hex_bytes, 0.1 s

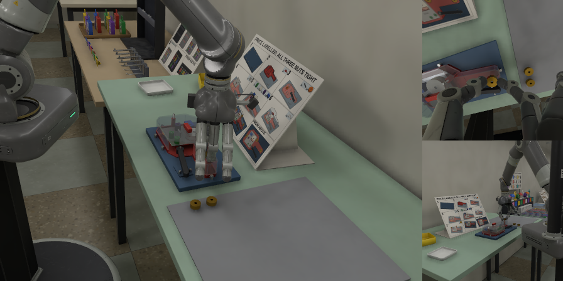R 43 504 800, 0 100 0, 5 0 -100, 19, tips 0 -24 175, 30 126 156, 0 19 177, -30 126 156. Base. Camera 1450, 5 51 86, 100 -9 0

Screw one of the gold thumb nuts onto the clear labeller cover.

8007FA800801802AC2F79800800800800800800800800800800800800800800800
